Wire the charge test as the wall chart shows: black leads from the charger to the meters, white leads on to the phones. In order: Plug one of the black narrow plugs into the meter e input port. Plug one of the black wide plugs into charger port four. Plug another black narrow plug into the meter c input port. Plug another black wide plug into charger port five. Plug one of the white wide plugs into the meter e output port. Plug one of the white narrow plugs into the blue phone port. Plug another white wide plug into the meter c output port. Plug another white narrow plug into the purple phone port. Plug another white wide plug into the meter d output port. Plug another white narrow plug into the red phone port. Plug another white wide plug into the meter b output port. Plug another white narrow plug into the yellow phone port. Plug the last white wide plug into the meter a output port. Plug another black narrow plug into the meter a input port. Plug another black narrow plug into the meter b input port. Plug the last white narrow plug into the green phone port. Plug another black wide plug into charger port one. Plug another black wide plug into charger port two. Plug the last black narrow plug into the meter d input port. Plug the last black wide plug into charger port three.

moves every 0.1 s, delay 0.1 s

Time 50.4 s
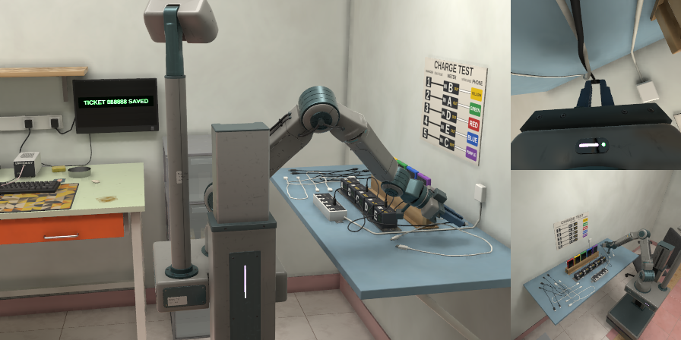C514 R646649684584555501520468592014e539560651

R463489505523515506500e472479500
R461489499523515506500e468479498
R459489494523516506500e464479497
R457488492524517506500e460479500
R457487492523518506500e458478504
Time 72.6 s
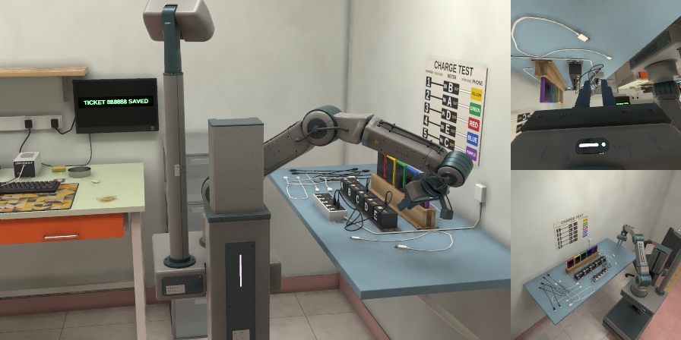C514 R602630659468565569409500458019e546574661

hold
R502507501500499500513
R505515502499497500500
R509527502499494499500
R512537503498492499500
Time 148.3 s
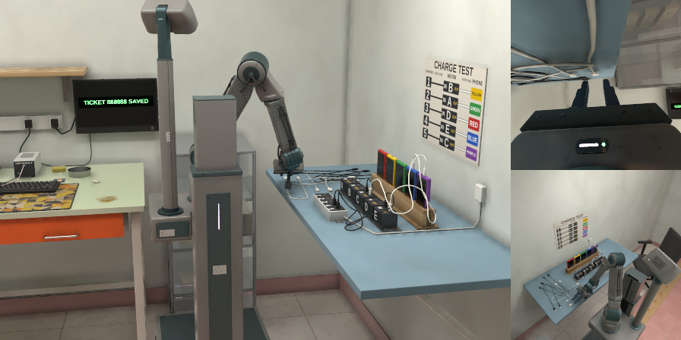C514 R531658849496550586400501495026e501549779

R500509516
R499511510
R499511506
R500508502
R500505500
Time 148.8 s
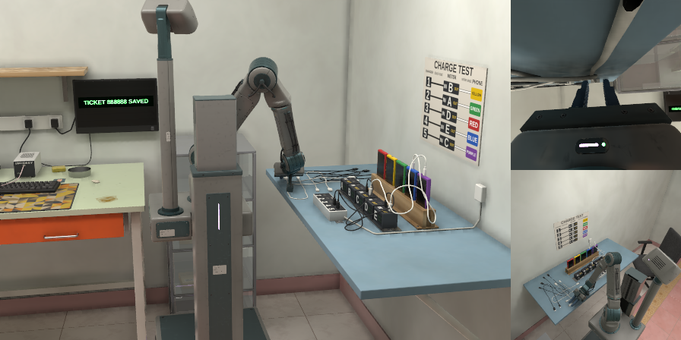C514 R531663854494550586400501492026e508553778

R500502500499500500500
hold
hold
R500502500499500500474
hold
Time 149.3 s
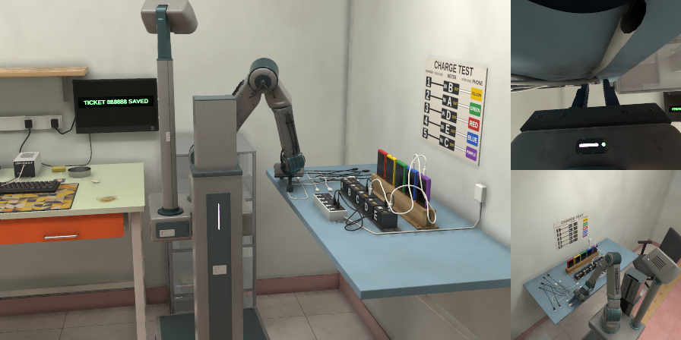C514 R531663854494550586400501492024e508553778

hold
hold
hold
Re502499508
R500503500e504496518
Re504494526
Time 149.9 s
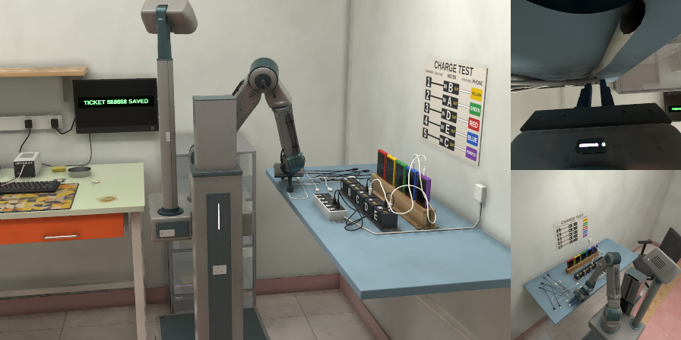C514 R531663854494550586400501492015e508552781

Re504494528
Re503495528
Re503496527
Re503497526
Re503498526
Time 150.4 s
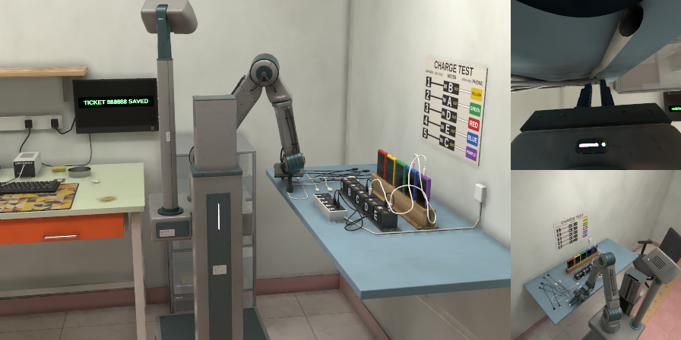C514 R531662854494550586400501492014e509550794

Re503499526
Re502499524
R500498500
R500491500
R501479499499499499500
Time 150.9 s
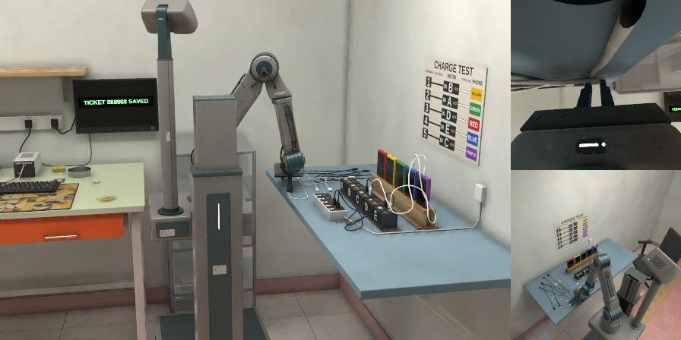C514 R531661854494551586400501492014e507548803

R502468497499499497500
R507459493497497492500
R511454488495496486500
R515451484493495482500
R516451481492494481500
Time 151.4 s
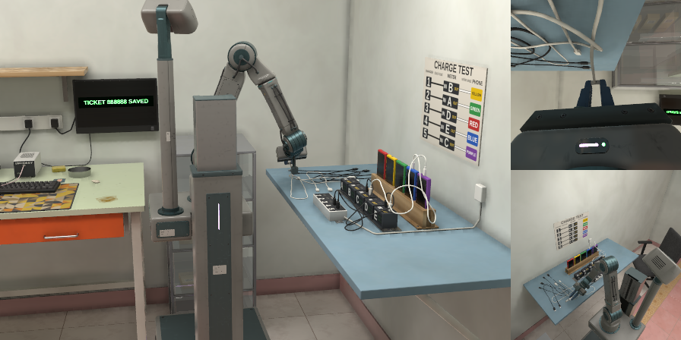C514 R535641849499557582402517487014e483537805

R519455475491493480500
R521462468490492480500
R523469462490492481500
R524474458490492482500
R524475455490492483500
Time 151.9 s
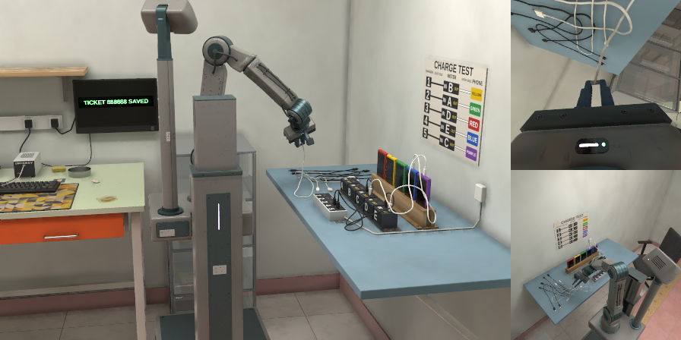C514 R546622833510569572416544469014e468534806

R525475453489491482500
R525475452488491482500
R526476451487490483500
R527482451486490484500
R528490450486490484500
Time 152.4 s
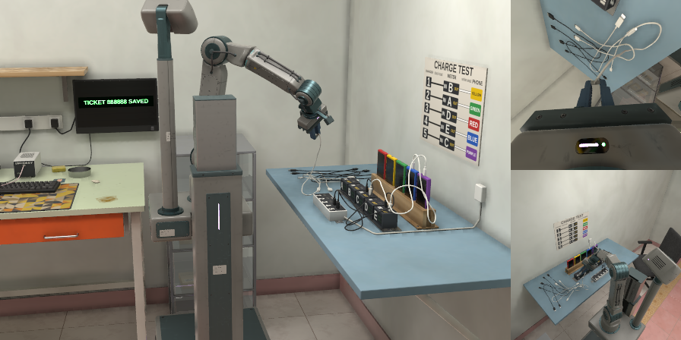C514 R559610808521578559439557446014e470535804

R528499450487490485500
R528505451487489486500
R529509450486489486500
R529509448485489486500e524507485
R529509447484489487500e524509483
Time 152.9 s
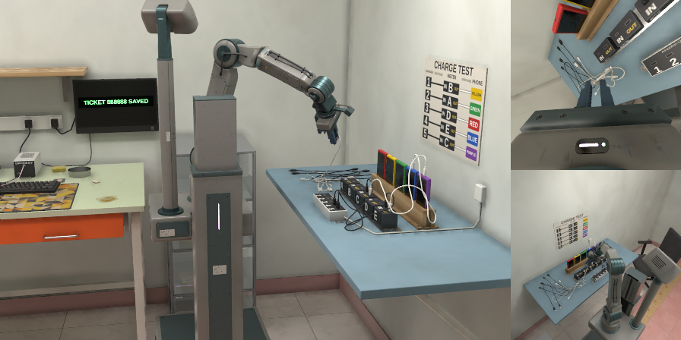C514 R573612783531584545466554423014e482537799

R529509446484489487500
R529510449484488488500
R526512450484488489500
R522518450483489490500
R519524451483489490500
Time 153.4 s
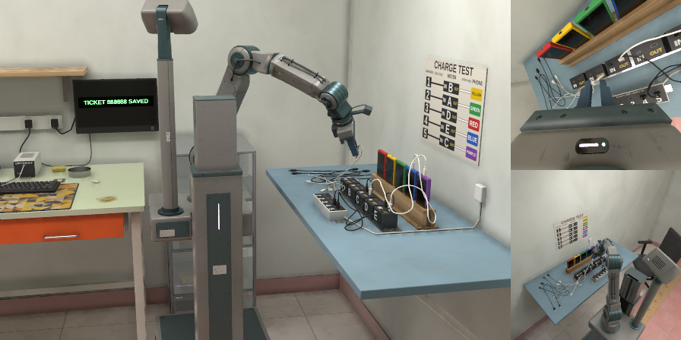C514 R586618757540587528492534406014e494543790

R516529451482488491500
R515532451482488492500
R514533456483489493500
R514532463485491494500
R514530477490494496500
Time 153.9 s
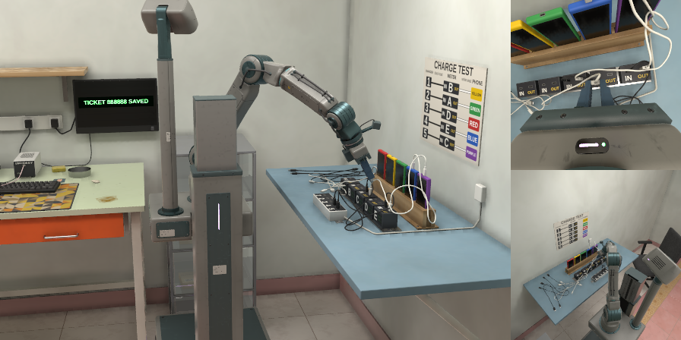C514 R594633735548587511514505401014e504550781

R515526489495497498500
R513519498498499499500
R509513501
R504507502
hold
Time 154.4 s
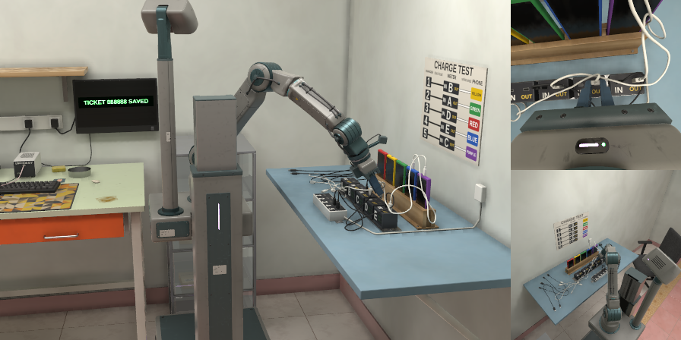C514 R600643732549587509517500401014e509555778

hold
hold
R498500498499500500500
R497502497
R497504497
R499506499
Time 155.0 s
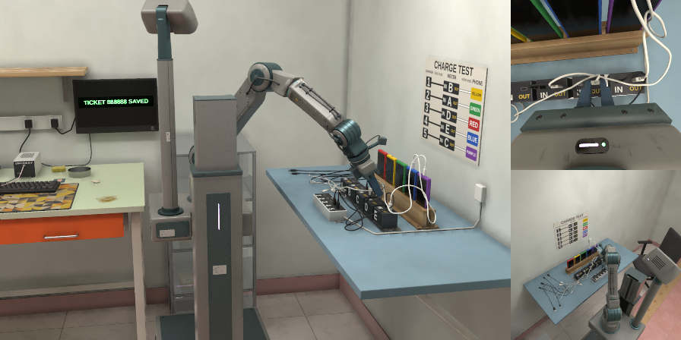C514 R599643731549587508517499401014e509555778

R500507500
R500508500
R500509500
R501509501
R501512501
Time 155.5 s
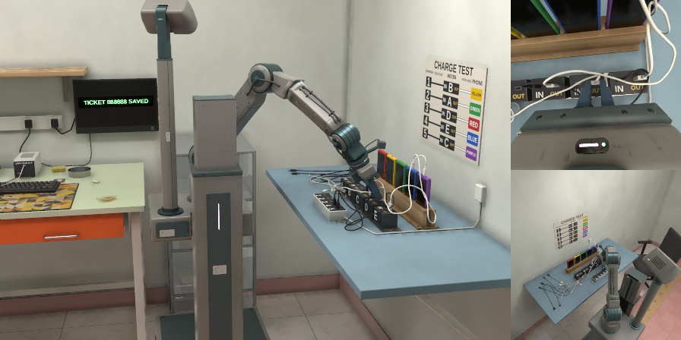C514 R599646731549587508517499401014e510556777

R501514500
R501514500
hold
R500507500
R500502500
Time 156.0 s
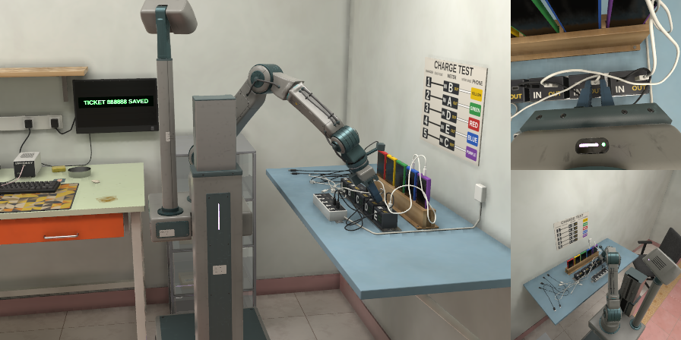C514 R599648731550586508518499402014e510556776

R500500500
R500498500
hold
hold
R500498500499500499510
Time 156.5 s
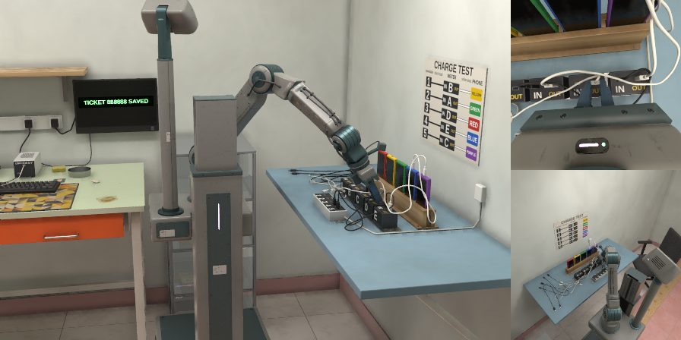C514 R599648731549587508517499402014e510556777

R500498500500500499509
hold
R500500500500500500500
R499498500
R496493500
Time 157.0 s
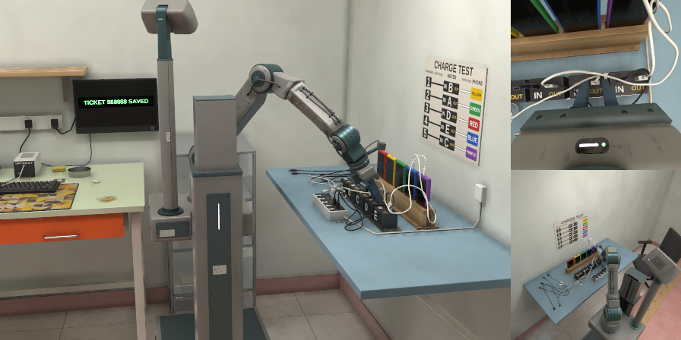C514 R599647731549587507517499402023e510556777

R491484499
R487475498
R485466502500500501503
R485462510500501503500
R489464525500501506500
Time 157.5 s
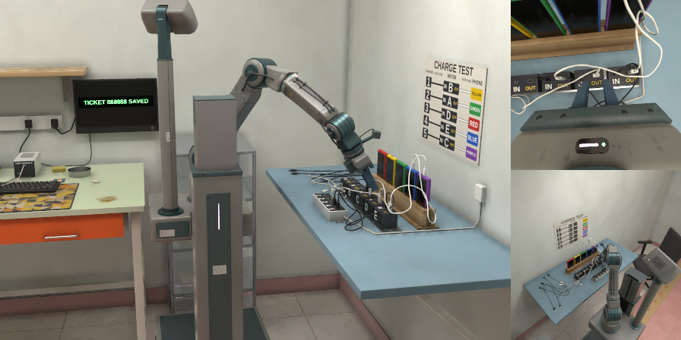C514 R593634732548587507517499401026e503550782

R493470541500502510500
R496478554500503513500
R497485561499504515500
R496489564499504515500
R496492566499504516500
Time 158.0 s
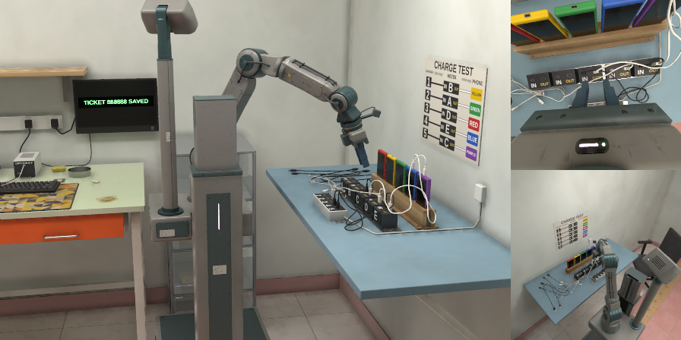C514 R590623758529595504511501401026e499544797

R496493567499504516500
R497495566499504516500
R497497564499504515500
R496499563499503515500
R496502561499503514500
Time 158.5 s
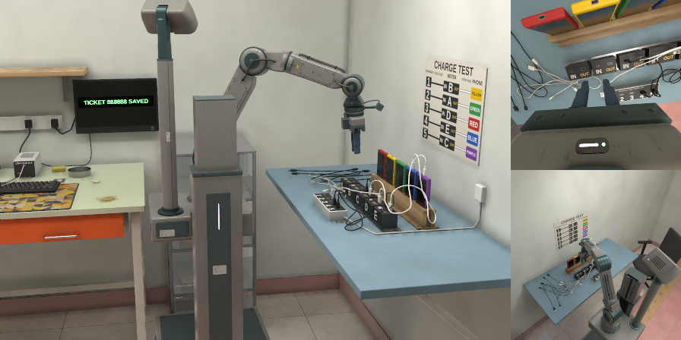C514 R588621791504600501504501400026e502545810

R497505559498503513500
R498508549498503511500e516510515
R498508536499502508500
R498506519500502505500
R499502509
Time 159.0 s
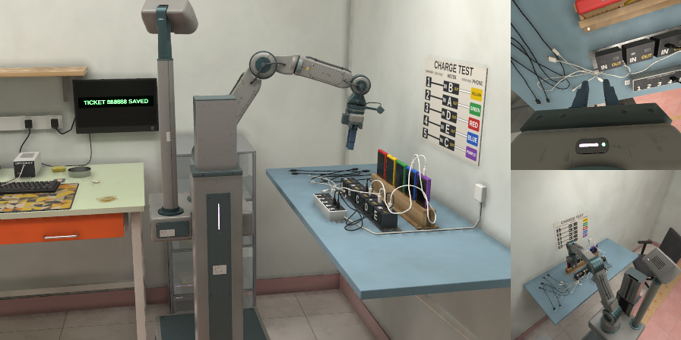C514 R587624812487599499500498400026e508549817

hold
hold
R500500499
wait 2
R496504502502503501496
R492509505504508503500
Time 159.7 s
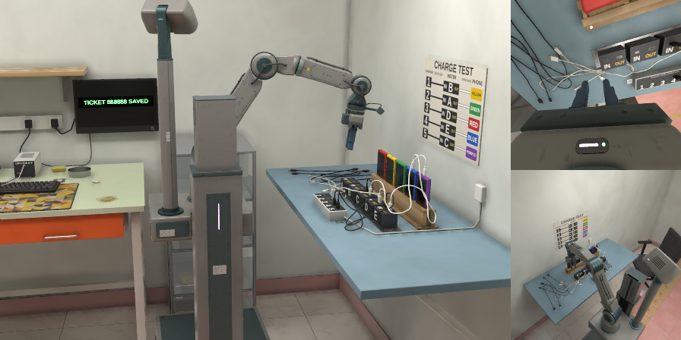C514 R586624813486599500498499400022e508549817

R486516508507515506500
R482522511509520508500
R478526513511523510500
R477526515511524512500
R476527515511525514500
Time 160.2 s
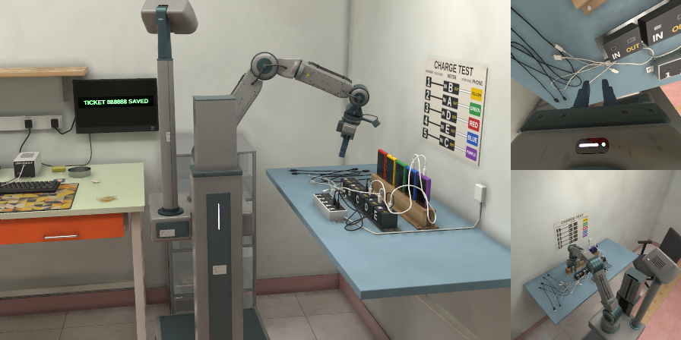C514 R578634818477596519469511406022e510550816

R476528515510525516500
R476527514510524517500
R477526514509523517500
R478525513508521518500
R479523513507519518500
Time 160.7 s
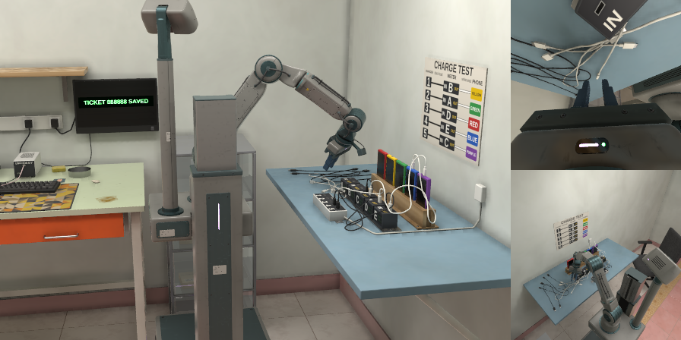C514 R567648825466582546430510429022e515553813

R484517510506515514500
R489511506504510510500
R494505503
hold
R500500500500500500500
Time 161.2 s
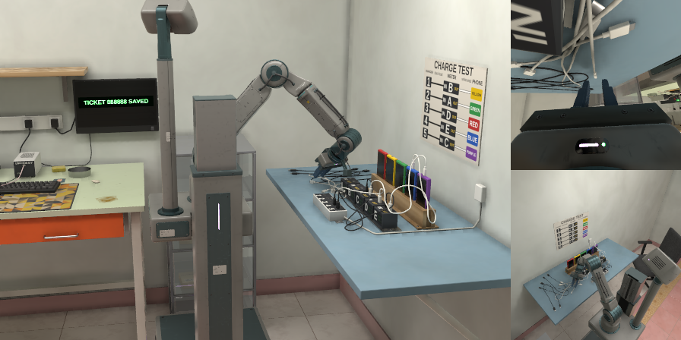C514 R561654829461571558417501444022e519556813

hold
hold
hold
R498501503500500500495
R496503507
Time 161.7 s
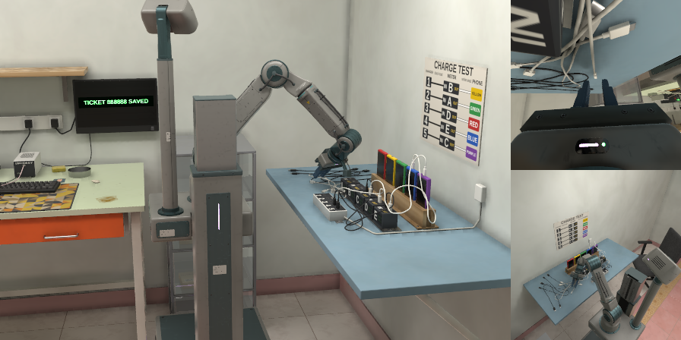C514 R560654829461571559417501444018e519556813

R493507511
R492510513
R492512513
R493514512
R495513508
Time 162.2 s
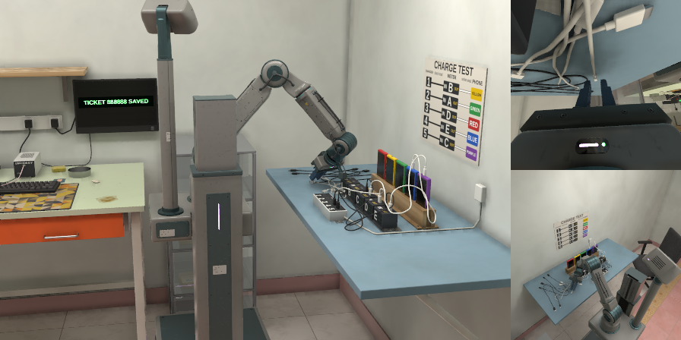C514 R557659835461571559417501444017e519556815

R497511504
R499508502
R500505501
R500502500
hold
hold
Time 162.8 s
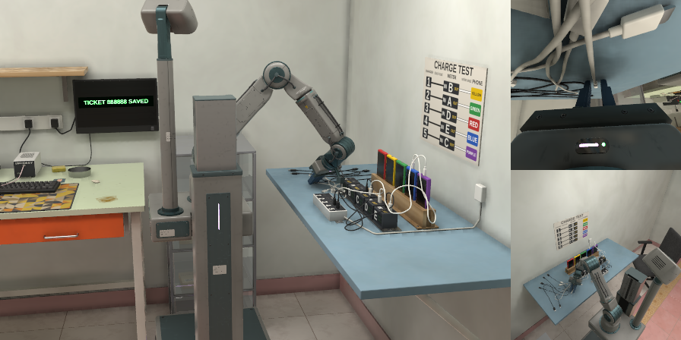C514 R556663836461571559417501444017e520557816

R500502500499500499482
hold
hold
R500502500500500500500
R500499500
R500493500
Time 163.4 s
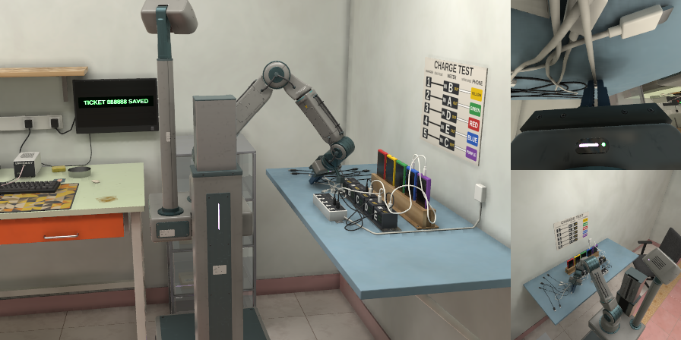C514 R556663836461571558417501444006e520557816

R501482499498500500500
R502469497496500499500
R505460493490501498500
R509456488483502497500
R517455486476502496500
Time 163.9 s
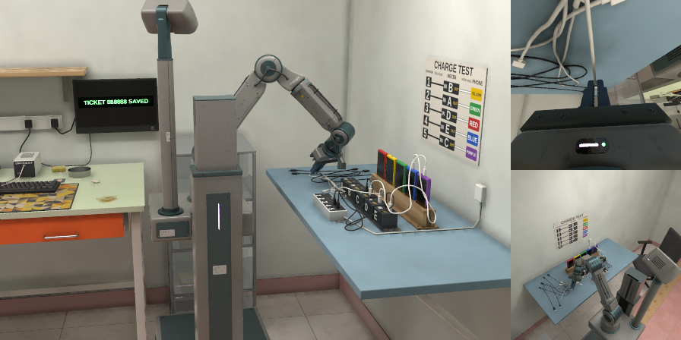C514 R558647833464579549416496446006e509549817

R525457487472503495500
R532459489471504494500
R536460490471504493500
R539461490471504492500
R541463491472505490500e507508518
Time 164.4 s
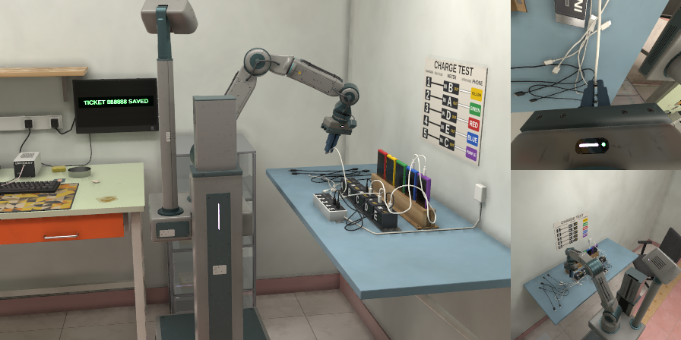C514 R574626827476597507412481457006e503547825

R544467490472505489500e514512519
R548473488473505488500
R552478487473505488500
R554480485473505487500
R551482480473504486500
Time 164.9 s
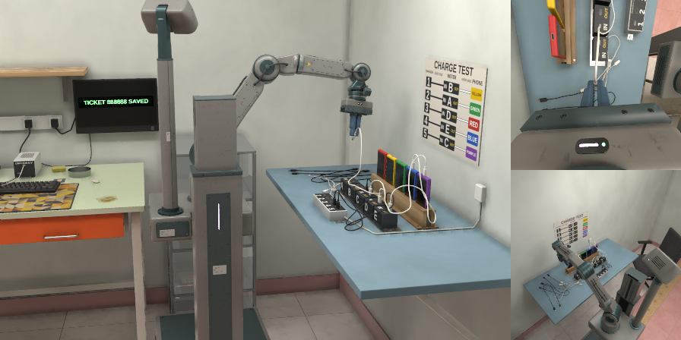C514 R598612822494593464405484475006e514557836

R547485472474503485500
R539491467477502485500
R530499465480502487500
R519510472486501491500
R510521483492501495500
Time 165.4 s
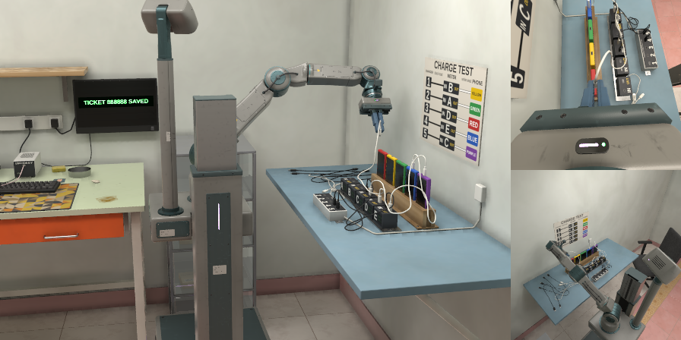C514 R616608808511573433402499483006e521567843

R503524493497500498500
R500520498
R499512499
hold
hold
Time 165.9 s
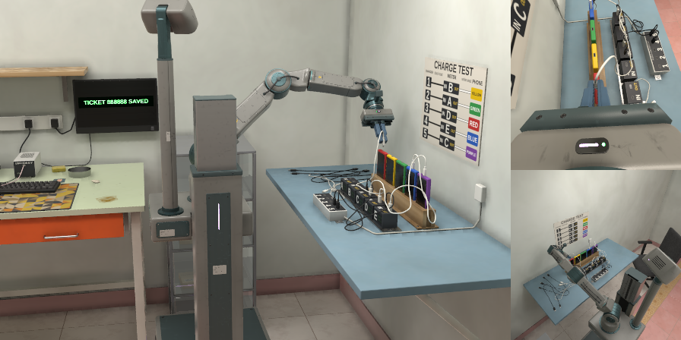C514 R617616806512571431402500483006e521569845

hold
R500500500
hold
R500502499
R500503498
R500505498499500499500
R500506499
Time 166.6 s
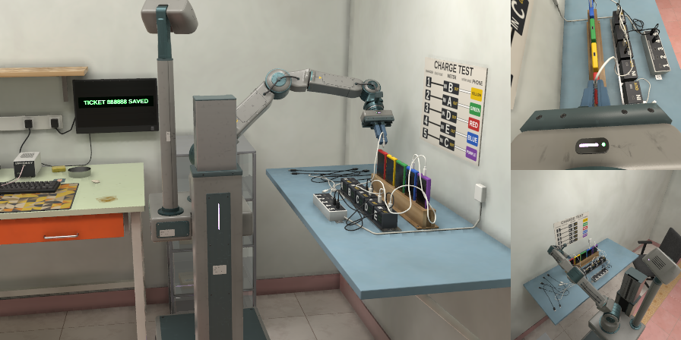C514 R617617805513571431402500483006e522569845

R500508501
R501507501
R500507500
R500508500
R500511500
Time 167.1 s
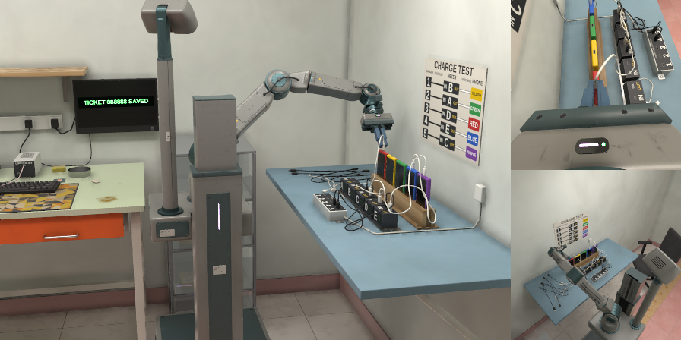C514 R617620805513570430402501483006e522569846

R500514500501500501500
hold
hold
R501506500
R501502500
R501499500
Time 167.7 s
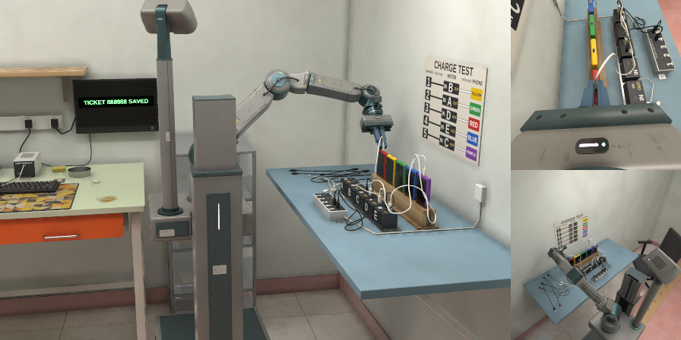C514 R617621805513570430402501483006e522570846

R500496500
R500496500
hold
hold
hold
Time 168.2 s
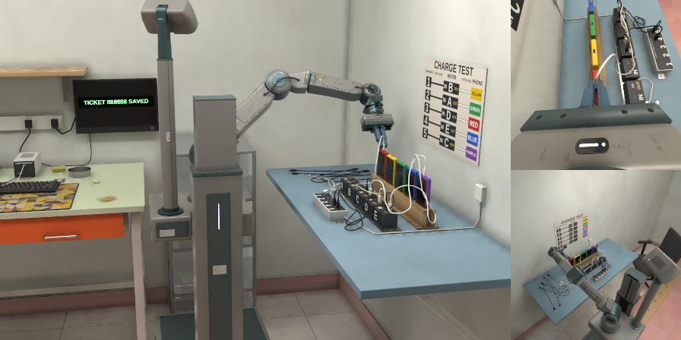C514 R617620805513571431402500483005e522569846

R500501500
R500503500500500500518
hold
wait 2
R499500501
R499496504
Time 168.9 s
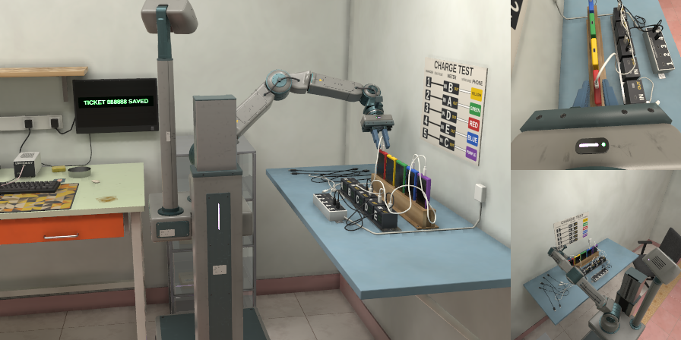C514 R617621805513571431402500483023e522570846

R498491507
R498483512
R497474515
R498462514
R498455510500500500503
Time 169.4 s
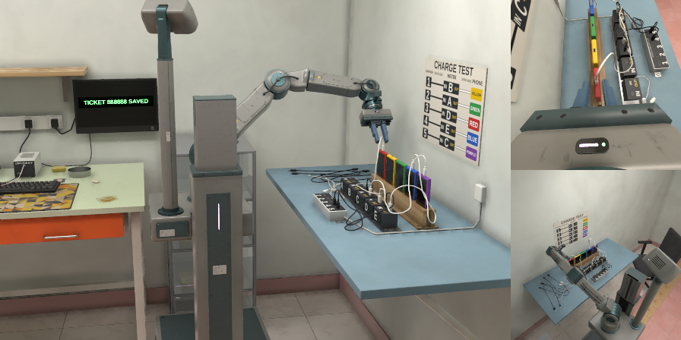C514 R616613811513571431402500482023e520568846

R498455505503500499500
R496463504506500498500
R492481507513501495500
R488501511519502493500
R486516513523503492500
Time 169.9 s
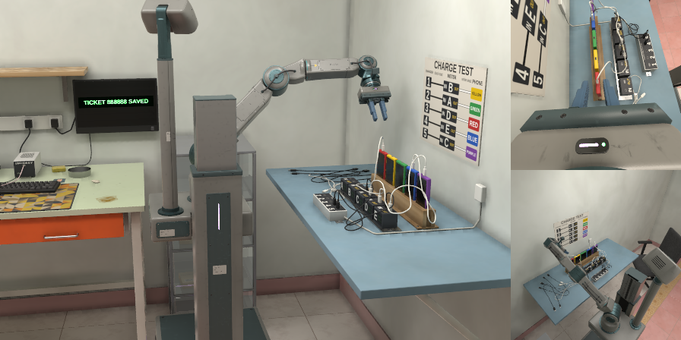C514 R614597814516578440402507484026e516561841

R485523513524503493500
R485529515526504494500
R484531516528504494500
R484531516529504494500
R483528515529505495500
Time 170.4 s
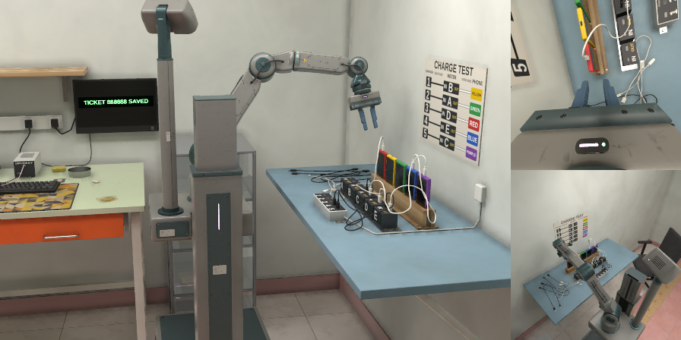C514 R606610821523595478403523497026e503549832

R483525516528505497500
R484524515527504498500
R484526515527504499500
R483527515528504500500
R483528515528504501500
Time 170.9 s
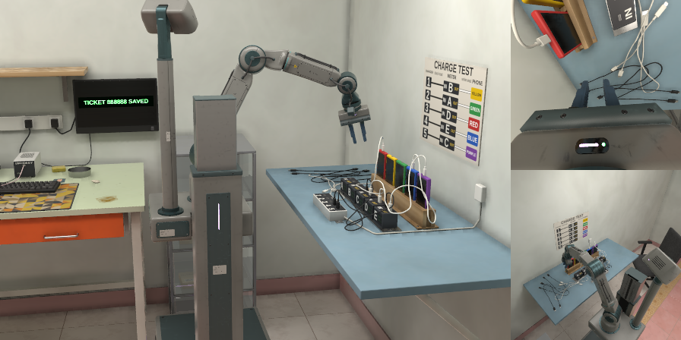C514 R598623829527594521404524516026e497543821

R484529515527503502500e506500479
R485534514526503502500
R486539513526503503500
R486544511523502503500
R489544510520501503500
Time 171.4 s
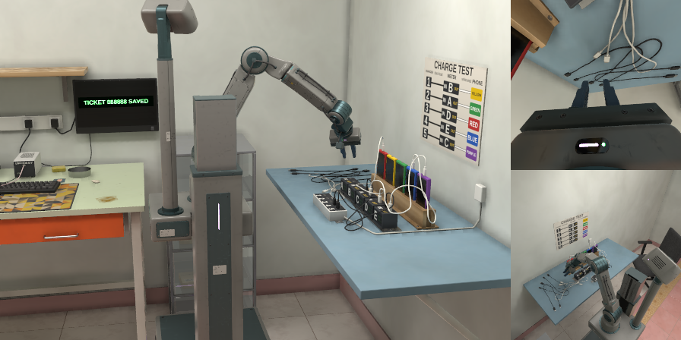C514 R590641836526576559405510530026e505546812

R491536507515501502500
R494525505510501502500
R497512503505500501500
R499505501
hold
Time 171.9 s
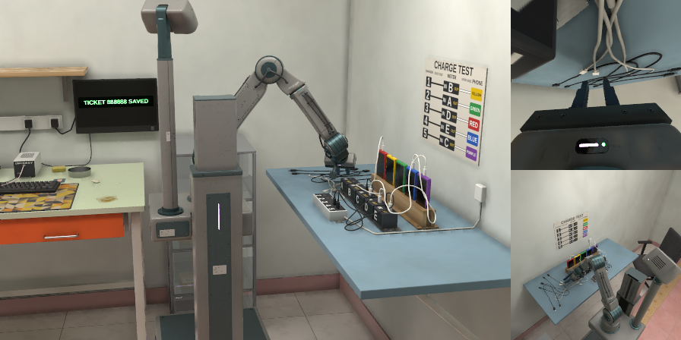C514 R586654839525564572405501531026e514552809

R499500500500500500500
hold
R500500502500500500496
R502501505
R503504510500501500500
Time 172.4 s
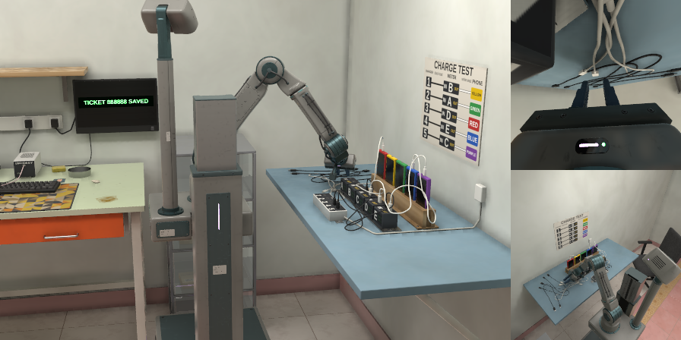C514 R586655839525564573405501531023e514552810

R504508515
R504511517499502500500
R504513516
R503513511
R502512506
